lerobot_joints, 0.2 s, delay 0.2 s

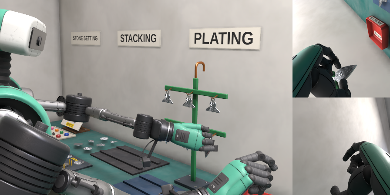R joints 34 102 -54 120 -57 -64 146, 549 -459 205, 93 -21 -30, 29 -9 95, 39, tips 15 9 115, 15 84 116, 7 43 74, -10 41 66, -21 39 59. L joints 91 14 -88 90 5 -53 1, 669 -103 174, 93 24 -28, -25 97 0, 14, tips 18 -26 107, 18 -66 108, 6 -45 64, -10 -42 57, -22 -41 52. Torso joints 175. Base. Camera 28 -947 497, 44 88 -17, 90 -45 0
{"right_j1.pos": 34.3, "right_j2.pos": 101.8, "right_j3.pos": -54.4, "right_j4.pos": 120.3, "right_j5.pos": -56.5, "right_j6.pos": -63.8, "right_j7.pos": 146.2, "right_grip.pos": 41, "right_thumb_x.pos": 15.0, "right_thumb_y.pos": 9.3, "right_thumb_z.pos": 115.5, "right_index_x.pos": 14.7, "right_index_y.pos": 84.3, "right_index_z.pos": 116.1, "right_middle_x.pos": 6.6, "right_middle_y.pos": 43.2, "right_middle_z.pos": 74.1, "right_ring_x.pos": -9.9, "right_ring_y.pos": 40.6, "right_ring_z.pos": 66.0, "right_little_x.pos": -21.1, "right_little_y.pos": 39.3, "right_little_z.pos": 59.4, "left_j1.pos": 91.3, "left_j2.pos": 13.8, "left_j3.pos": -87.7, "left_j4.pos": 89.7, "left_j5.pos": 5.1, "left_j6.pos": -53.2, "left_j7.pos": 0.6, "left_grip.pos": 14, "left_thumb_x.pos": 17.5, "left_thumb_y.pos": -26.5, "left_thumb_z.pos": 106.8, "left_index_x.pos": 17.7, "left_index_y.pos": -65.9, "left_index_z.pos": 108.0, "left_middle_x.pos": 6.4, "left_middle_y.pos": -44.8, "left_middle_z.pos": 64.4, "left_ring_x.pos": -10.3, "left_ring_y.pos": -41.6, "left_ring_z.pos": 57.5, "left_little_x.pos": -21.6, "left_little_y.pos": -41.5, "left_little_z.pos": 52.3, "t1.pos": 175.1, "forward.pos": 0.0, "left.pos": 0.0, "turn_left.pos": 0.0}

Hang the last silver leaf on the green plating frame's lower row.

{"right_j1.pos": 34.3, "right_j2.pos": 101.8, "right_j3.pos": -54.4, "right_j4.pos": 120.3, "right_j5.pos": -56.5, "right_j6.pos": -63.8, "right_j7.pos": 146.2, "right_grip.pos": 41, "right_thumb_x.pos": 14.9, "right_thumb_y.pos": 10.0, "right_thumb_z.pos": 115.1, "right_index_x.pos": 14.8, "right_index_y.pos": 83.9, "right_index_z.pos": 116.1, "right_middle_x.pos": 6.6, "right_middle_y.pos": 43.2, "right_middle_z.pos": 74.2, "right_ring_x.pos": -10.0, "right_ring_y.pos": 40.4, "right_ring_z.pos": 65.5, "right_little_x.pos": -20.8, "right_little_y.pos": 39.4, "right_little_z.pos": 59.3, "left_j1.pos": 90.8, "left_j2.pos": 13.9, "left_j3.pos": -87.9, "left_j4.pos": 89.0, "left_j5.pos": 3.0, "left_j6.pos": -52.3, "left_j7.pos": 1.3, "left_grip.pos": 0, "left_thumb_x.pos": 17.3, "left_thumb_y.pos": -28.6, "left_thumb_z.pos": 105.2, "left_index_x.pos": 18.4, "left_index_y.pos": -61.5, "left_index_z.pos": 106.1, "left_middle_x.pos": 6.4, "left_middle_y.pos": -44.9, "left_middle_z.pos": 64.4, "left_ring_x.pos": -10.6, "left_ring_y.pos": -41.9, "left_ring_z.pos": 57.2, "left_little_x.pos": -21.0, "left_little_y.pos": -40.8, "left_little_z.pos": 52.7, "t1.pos": 175.1, "forward.pos": 0.0, "left.pos": 0.0, "turn_left.pos": 0.0}
